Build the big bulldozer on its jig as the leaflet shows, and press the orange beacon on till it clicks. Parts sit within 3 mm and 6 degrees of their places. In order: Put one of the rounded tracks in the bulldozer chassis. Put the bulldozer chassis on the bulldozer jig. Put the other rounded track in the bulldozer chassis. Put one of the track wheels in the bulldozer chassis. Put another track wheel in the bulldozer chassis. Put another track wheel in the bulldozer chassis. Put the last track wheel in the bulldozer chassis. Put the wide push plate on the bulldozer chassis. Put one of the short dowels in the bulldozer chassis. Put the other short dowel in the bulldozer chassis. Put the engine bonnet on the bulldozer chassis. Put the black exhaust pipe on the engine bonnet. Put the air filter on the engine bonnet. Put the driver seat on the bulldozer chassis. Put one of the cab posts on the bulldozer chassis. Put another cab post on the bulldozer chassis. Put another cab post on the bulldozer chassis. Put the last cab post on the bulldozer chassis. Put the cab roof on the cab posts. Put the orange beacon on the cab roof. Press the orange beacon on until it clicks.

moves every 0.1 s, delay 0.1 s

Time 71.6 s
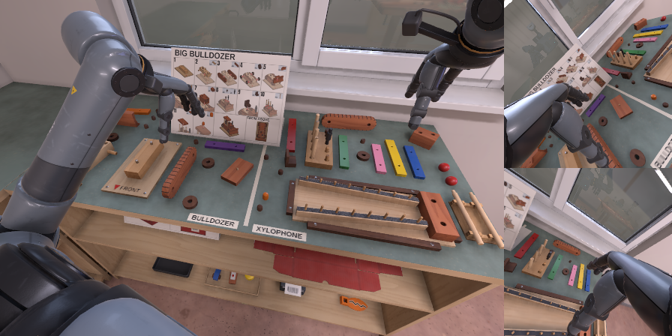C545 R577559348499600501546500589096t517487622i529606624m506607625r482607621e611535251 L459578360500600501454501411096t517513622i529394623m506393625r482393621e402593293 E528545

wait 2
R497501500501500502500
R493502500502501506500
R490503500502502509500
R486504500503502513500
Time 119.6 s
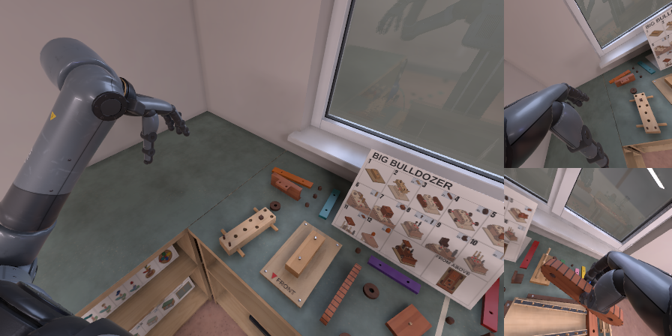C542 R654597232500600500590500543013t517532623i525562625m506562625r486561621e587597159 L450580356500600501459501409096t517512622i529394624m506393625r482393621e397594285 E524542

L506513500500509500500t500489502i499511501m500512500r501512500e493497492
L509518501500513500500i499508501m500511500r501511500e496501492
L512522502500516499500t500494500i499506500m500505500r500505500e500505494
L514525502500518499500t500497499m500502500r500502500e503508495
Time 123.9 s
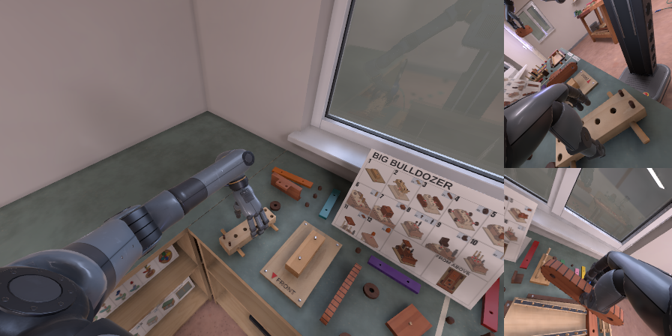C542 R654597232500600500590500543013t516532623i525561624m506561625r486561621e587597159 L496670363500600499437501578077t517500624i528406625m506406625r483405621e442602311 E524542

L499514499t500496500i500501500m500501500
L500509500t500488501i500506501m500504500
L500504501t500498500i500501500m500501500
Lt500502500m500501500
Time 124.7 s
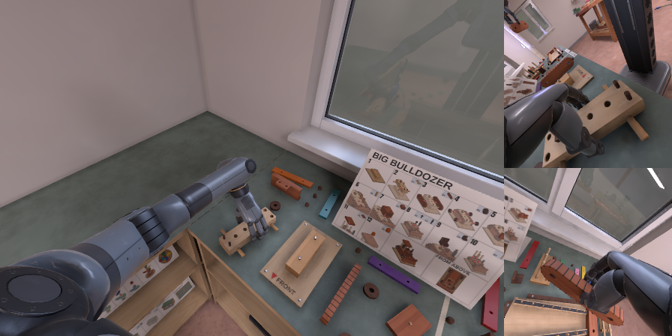C542 R654597232500600500590500543013t516532623i525561624m506561625r486561621e587597159 L496675363500600500437500578070t517496624i528409625m506410625r484410621e444602311 E524542

Lt500495500i499506500m500505500r500505500
Lm500505500r500505500
Li500504500m500505500r500505500
Lt500496500i500505500m500505500r500505500
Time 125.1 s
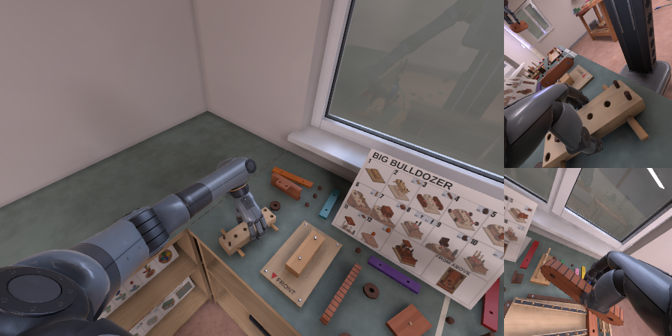C542 R654597232500600500590500543013t516532623i525561624m506561625r486561621e587597159 L496675363500600500437500578059t517491624i527415625m506416625r484416621e444602311 E524542

Lt500496500i500505500m500499500r500505500
Lt499500500i500505500m500499500r500505500
Lt500494500i500503500m500502500r500501500
Lt501481498i499509499m500507499r500502500
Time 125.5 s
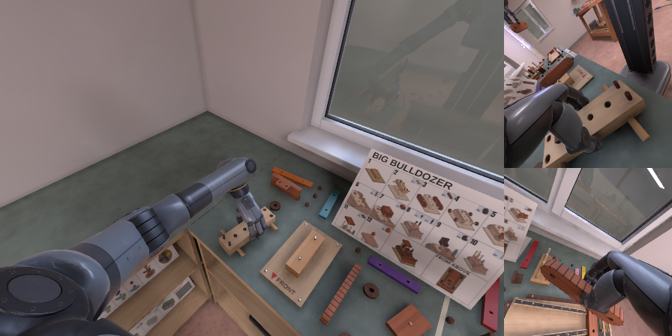C542 R654597232500600500590500543013t516532623i525561624m506561625r486561621e587597159 L496675363500600500437500578056t517491624i527419625m506417625r484420621e444602311 E524542

Lt502468494i499515498m500510498r500504499
Lt502466493i499517497m500509498
L500500499t503466492i499519497m500511498r500505499
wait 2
Lm500511498
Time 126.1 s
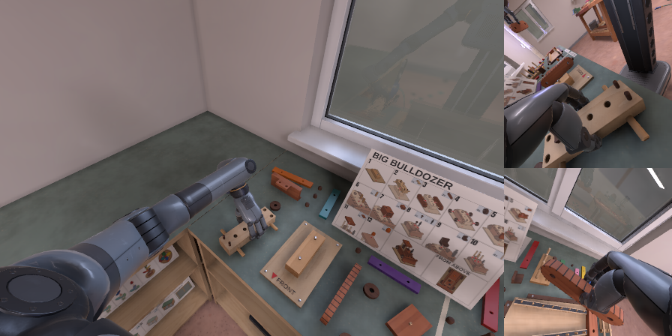C542 R654597232500600500590500543013t516532623i525561624m506561625r486561621e587597159 L496675363500600500437500578052t517488623i527420625m506419624r484419621e444602310 E524542

Rt503529488r500495498 L500499500
L500493500
L500485500
L501474500
L502467498
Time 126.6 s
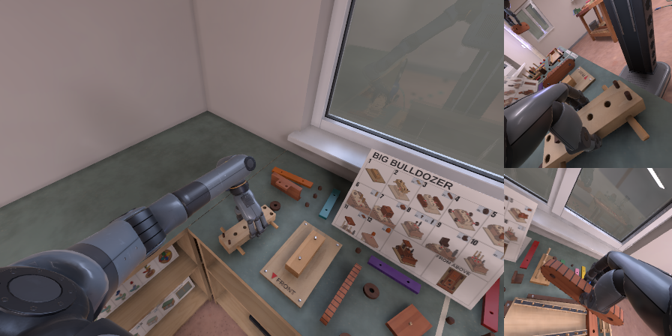C542 R654597232500600500590500543013t516532623i525561624m506561625r486561621e587597159 L497669363500600500437500578052t517488623i527419625m506419625r484419621e441602310 E524542

L505466497
L509469495499499500500
L518476491499498500500
L527483486500497500500
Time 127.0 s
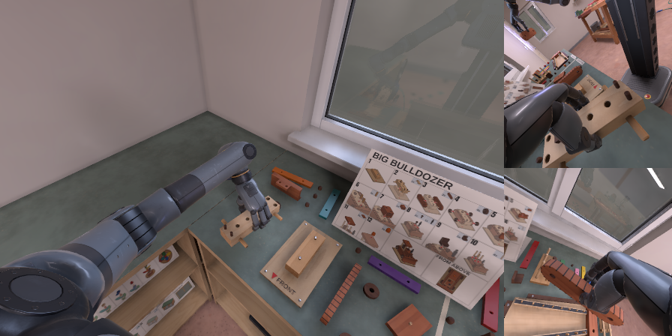C542 R654597232500600500590500543013t516532623i525561624m506561625r486561621e587597159 L501656360500600500436500577052t517488623i527419625m506419625r484419621e438601310 E524542

L537489480500496500500
L544494476499496500500
L548497474499496500500
L548499475500495500500
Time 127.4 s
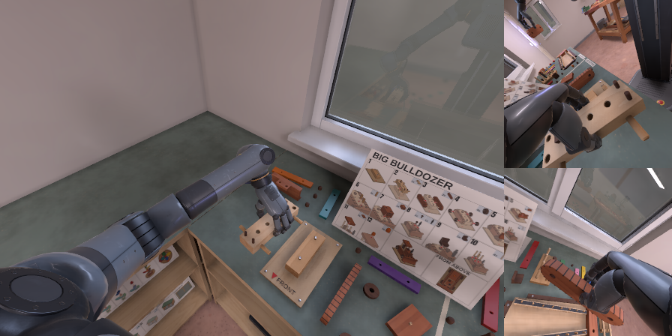C542 R654597232500600500590500543013t516532623i525561624m506561625r486561621e587597159 L519653351499600499431500573052t517488623i527419625m506419625r484419621e444604308 E524542

L545499476500495500500
L540499478500496500500
L530503483500497499500
L520508488500498499500
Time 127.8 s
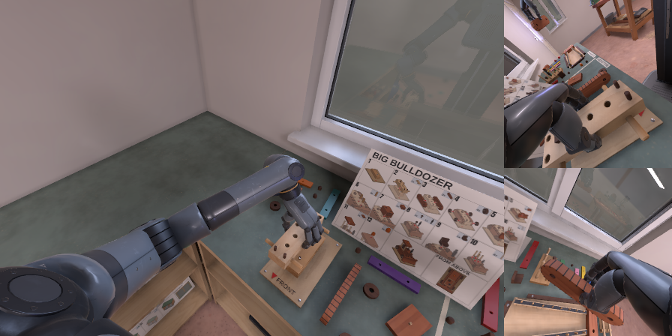C542 R653597232500600500590500543013t516532623i525561624m506561625r486561621e587597159 L536654342499600499427500568052t517488623i527419625m506419625r484419621e452607307 E524542

L510512494
L504512498
L500507499
hold
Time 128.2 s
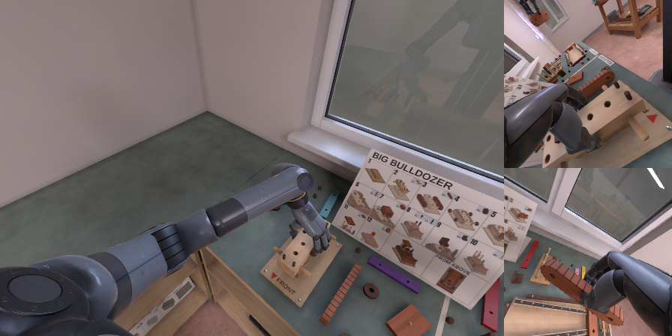C542 R654597232500600500590500543013t516532623i525561624m506561625r486561621e587597159 L540659340499600499426500568052t517488623i527419625m506419625r484419621e454608305 E524542

hold
L500499500
hold
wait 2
L502500500
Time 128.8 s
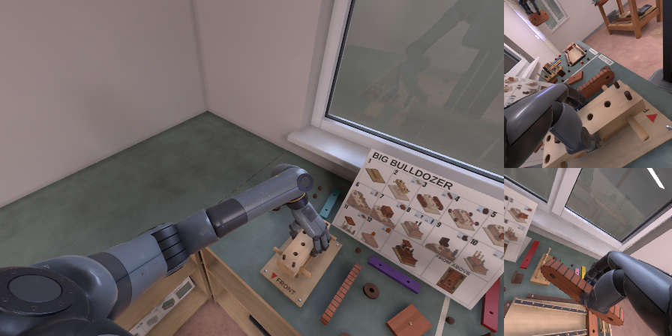C542 R654597232500600500590500543013t516532623i525561624m506561625r486561621e587597159 L540659340500600499426500567052t517488623i527419625m506419625r484419621e454608305 E524542

L504501499
L505501499500501500500
L504501500
L503503500
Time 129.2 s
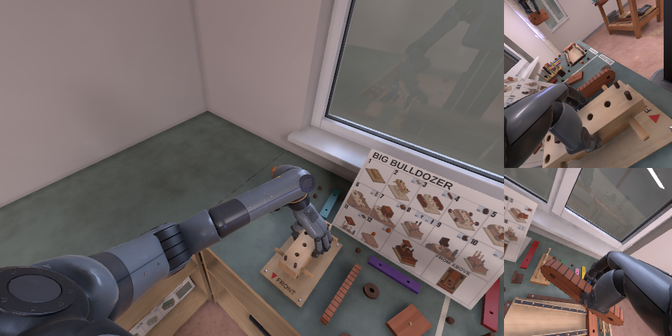C542 R654597232500600500590500543013t516532623i525561624m506561625r486561621e587597159 L541660340499600499427500568052t517488623i527419625m506419625r484419621e456607306 E524542

L501504500
L500505500
L499506500
L499507500
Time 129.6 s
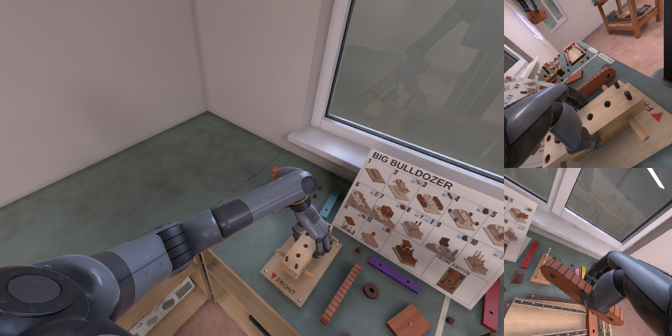C542 R654597232500600500590500543013t516532623i525561624m506561625r486561621e587597159 L542662340499600499427500568052t517488623i527419625m506419625r484419621e457608305 E524542

L499508500
L500507501
hold
hold
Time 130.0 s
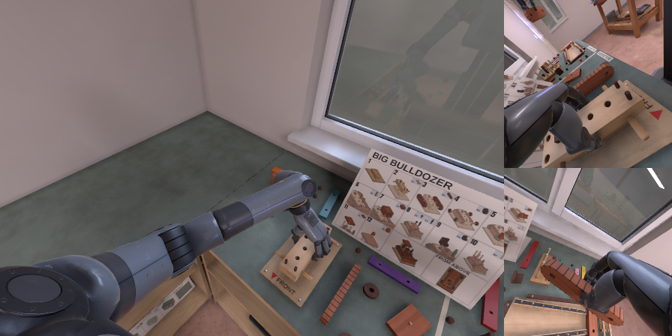C542 R654597232500600500590500543013t516532623i525561624m506561625r486561621e587597159 L542665340499600499427500568052t518488623i527419625m506419625r484419621e458608305 E524542

hold
hold
L499501500t501474495i499515498m500509498r500504500
Lt500491500i500505500m500503500r500501500
Lt500501500i500499500m500499500r500499500
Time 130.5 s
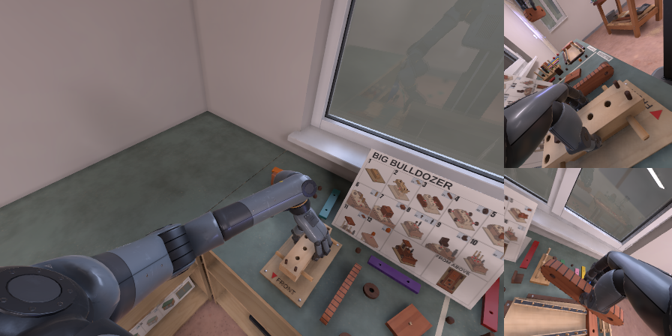C542 R654597232500600500590500543013t516532623i525561624m506561625r486561621e587597159 L542665340500600499427500568053t517488624i527419625m506419625r484419621e458608305 E524542

Lt500501500i500499500m500499500r500499500
L499501501t500501500i500498500m500498500r500498500
Lt500502500i500498500m500498500r500497500
Lt500506500i501495500m500494500r499494500
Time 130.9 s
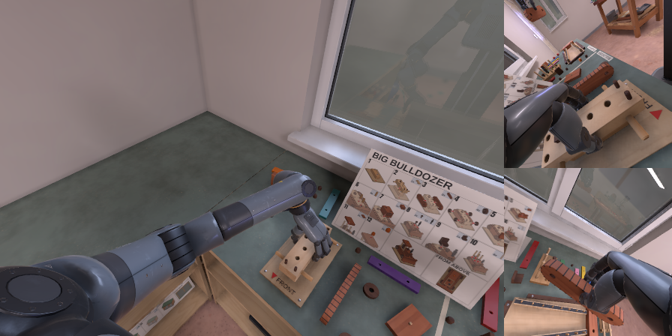C542 R654597232500600500590500543013t516532623i525561624m506561625r486561621e587597159 L542665340500600499427500568058t517491624i527416625m506416625r484417621e458608305 E524542

Lt500504500i501495500m500494500
Lt500502500i500497500m500497500r500498500
Lt500499500i500501500m500501500r500501500
hold
Lm500502500
hold
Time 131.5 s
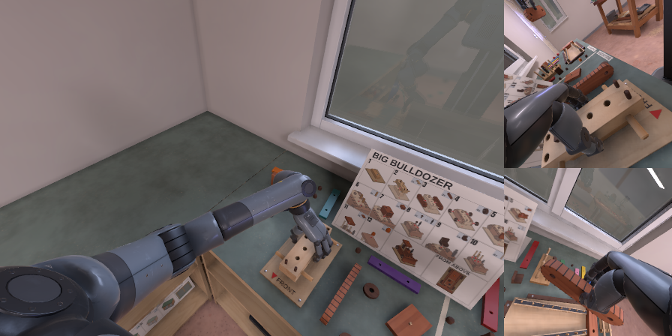C542 R654597232500600500590500543013t516532623i525561624m506561625r486561621e587597159 L542665340500600499427500568063t517493624i527414625m506413625r484414621e458608305 E524542

R499499500 L500498500t500503500i500497500m500497500r500497500
R497494502500499500500 L500492500r500496500
R494488505500497500500 L500485500i500497500
R489480511500495500500 L500479500
R485474518500493500500 L500474500
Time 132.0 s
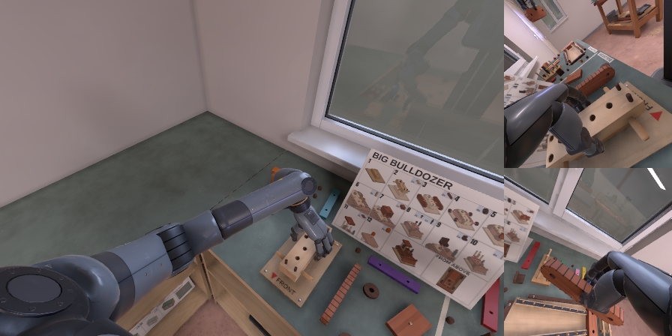C542 R652593234500600500589500546013t516532623i525561624m506561625r486561621e590596161 L542661340500600499427500568069t517496624i527411625m506411625r484410621e456607306 E524542

R480473527500490500500 L500473500
R477475536500488500500 L499475502499500499500
R476482542500487500500 L494478508497499497500
R476489546500486501500 L487480516495497495500
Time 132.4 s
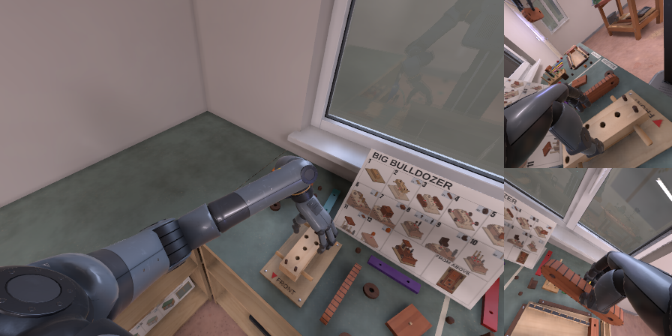C542 R643582247500600500580500559013t516532623i525561624m506561625r486561621e601591167 L541649341501600499427502568069t517496624i527411625m506410625r484410621e454606308 E524542

R476495549500485501500e525482519 L479481524493495493500
R477498550501485500500e523480519 L473481531492494490500
R477500550501486500500t504529488i499482492r500496498 L469479536491493487500
R477500550501486500500 L466478538490492487500
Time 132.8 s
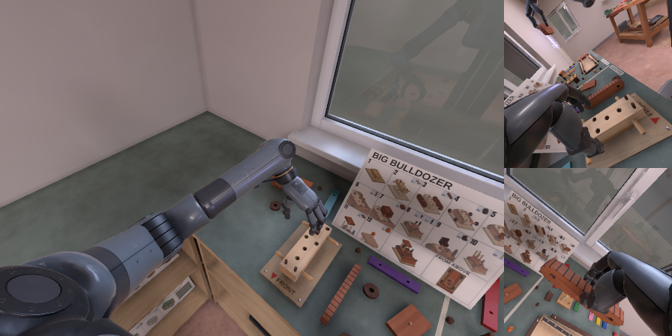C542 R633581269500600499565501576013t516532623i525561624m506561625r486561621e612582176 L532640352514598489423518561069t517496624i527411625m506410625r484410621e449603310 E524542

R477500550501485500500 L465478540490492486500
R477500550501485501500 L466478539490493486500
R477500550501485501500 L467478538491493486500
R477500549502485500500r499497499 L469480535492493487500
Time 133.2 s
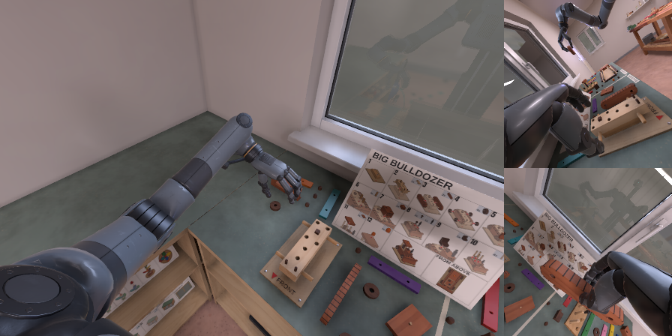C542 R622581290500600499547501588013t516532623i525561624m506561625r486561621e621570189 L518630368537590477424544548069t517496624i527411625m506410625r484410621e447596315 E524542

R474499547502485500500e512485537 L474483529494494489500
R471499546501484501500e508498545 L479487523496495491500
R468499544501484501500e504507548 L485491516497496494500
R464500542502483501500e501508545 L491494510498498497500
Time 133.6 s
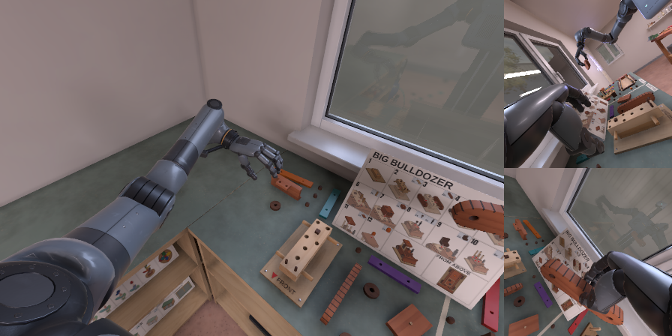C542 R611581311500600498526502597013t516532623i525561624m506561625r486561621e625567208 L507624380553580473429560537069t517496624i527411625m506410625r484410621e448587321 E524542

R460500539502482500500e497511546 L496498504499499499500
R457499536501482500500e494510546 L499498501
R454499532501482501500e492507542 L500499500500500500500
R452500528501482501500
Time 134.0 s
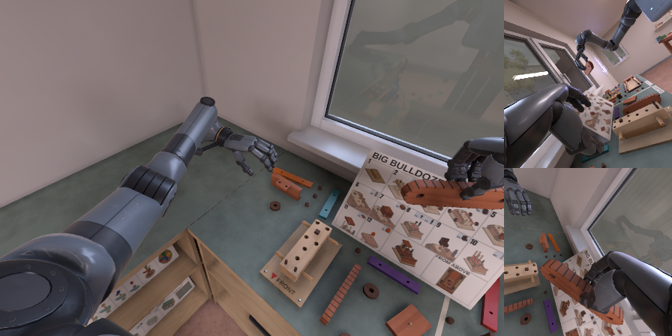C542 R593581327500600499499501600013t516532623i525561624m506561625r486561621e623570228 L506622382555579473429561535069t517496624i527411625m506410625r484410621e449585322 E524542

R450500524501482500500 L500500499
R449499521501482500500
R448499518501482501500
R447499516501482501500
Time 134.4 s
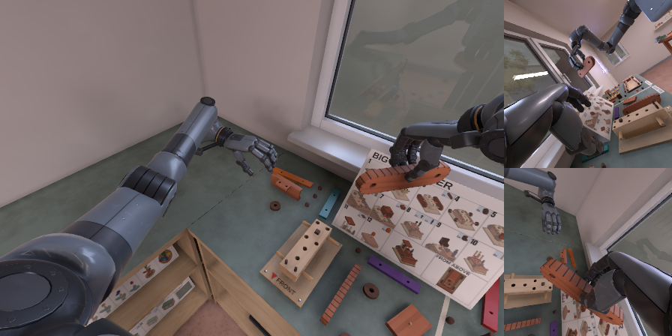C542 R571581337500600499472501596013t516532623i525561624m506561625r486561621e616571244 L506622382555579472429561535069t517496624i527411625m506410625r484410621e449585322 E524542

R447499515501482500500
R448500515501483500500
R449503515500483501500
R451507514500483501500
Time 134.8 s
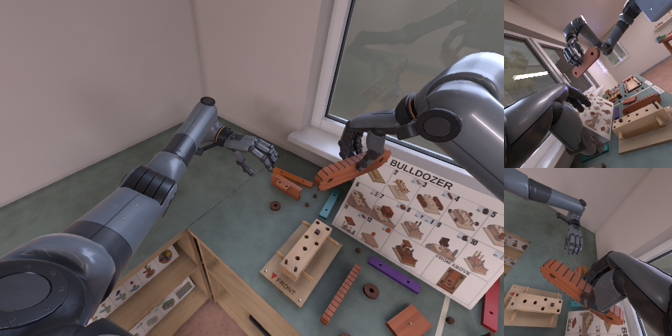C542 R548581344500600499447501585013t516532623i525561624m506561625r486561621e607571259 L506622382555579472429561535069t517496624i527411625m506410625r484410621e449585322 E524542

R458516513501486500500
R466526511501489500500
R477537509501492501500
R486545507501494501500
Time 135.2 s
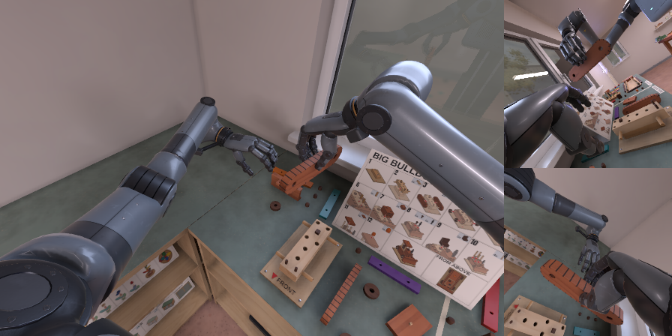C542 R531590350500600499431501572013t516532623i525561624m506561625r486561621e598575266 L506622382555579472429562535069t517496624i527411625m506410625r484410621e449585322 E524542

R492551506500496500500
R494553505500497500500
R494553505501498500500
R494553505501498500500
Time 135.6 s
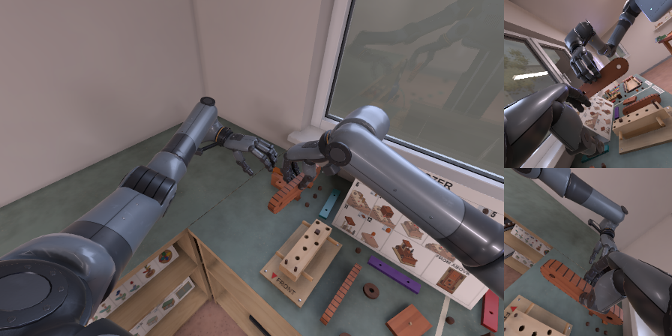C542 R527613353500600499427501568013t516532623i525561624m506561625r486561621e594584265 L506622382555579472429561535069t517496624i527411625m506410625r484410621e449585322 E524542

R494553504500498500500
R495554504500498500500
R495553505501498500500
R495550505501498500500
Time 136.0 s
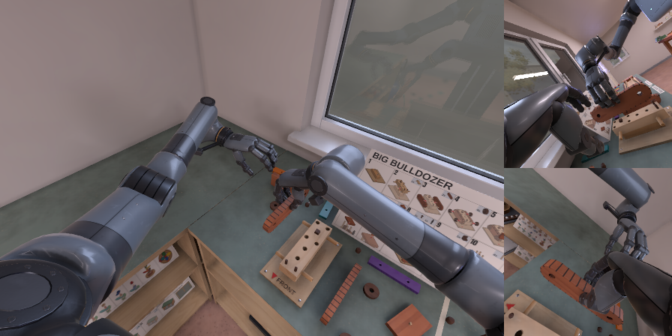C542 R524637355500600499424501565013t516532623i525561624m506561625r486561621e588592264 L506622382555579472429561535069t517496624i527411625m506410625r484410621e449585322 E524542

R497543503500498500500
R499535501e491507500
R502530499
R503527497501500500500
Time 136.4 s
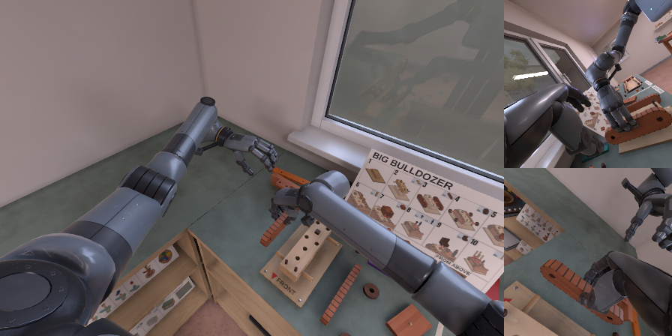C542 R523655356500600499423501563013t516532623i525561624m506561625r486561621e583596264 L506622382555579472429562535069t517496624i527411625m506410625r484410621e449585322 E524542

R503521497
R502515498
R501508499
hold
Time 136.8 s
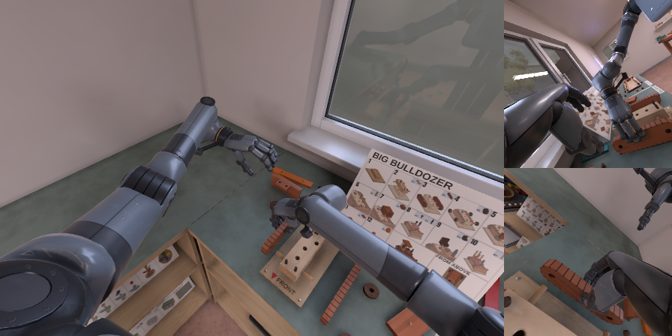C542 R524663355500600499423501563013t516532623i525561624m506561625r486561621e581598263 L506622382555579472429562535069t517496624i527411625m506410625r484410621e449585322 E524542

hold
hold
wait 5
R503500498499500499500
R505501497498501498500
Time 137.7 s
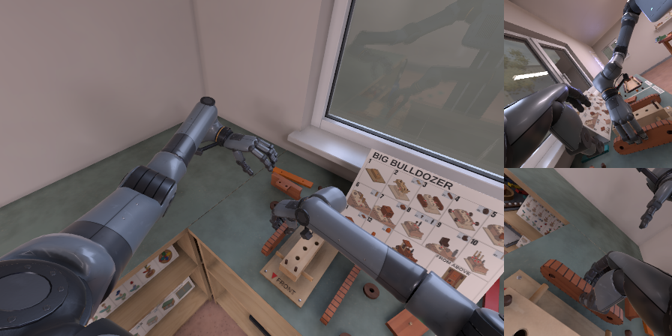C542 R525664355501600499423501563013t516532623i525561624m506561625r486561621e582598263 L506622382555579472429562535069t517496624i527411625m506410625r484410621e449585322 E524542

R506501497498501498500
R505501497
R505500497499500499500
R505500496
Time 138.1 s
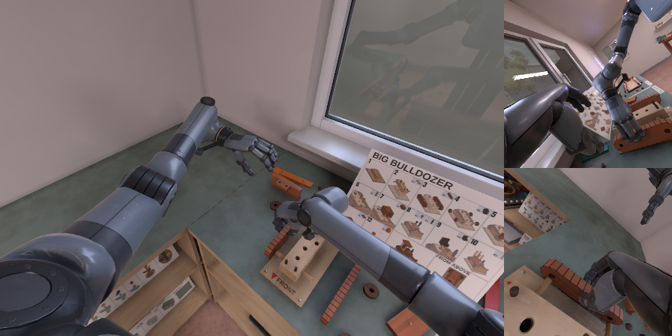C542 R527664354503600496423505564013t516532623i525561624m506561625r486561621e583598262 L506622382555579472429562535069t517496624i527411625m506410625r484410621e449585322 E524542

R505499495
R505500495
R506499494
R507499494
